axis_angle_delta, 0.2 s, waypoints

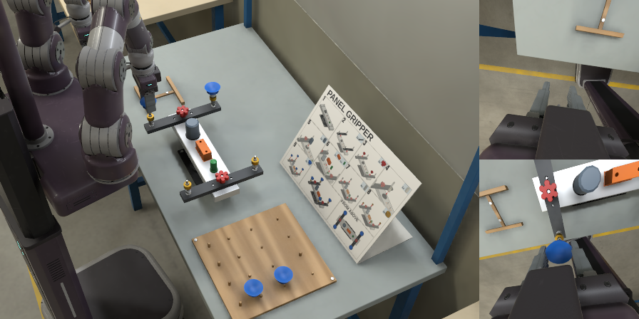R 298 82 177, 0 0 -100, -20 -98 0, 46. L 261 409 166, 0 0 -100, -21 -98 0, 37. Base. Camera -271 -1192 1448, 39 54 -74, 82 -58 0

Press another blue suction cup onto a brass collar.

right position: 0.0 -0.1 -0.3; gripper: 3.6
left position: 0.0 0.0 0.0
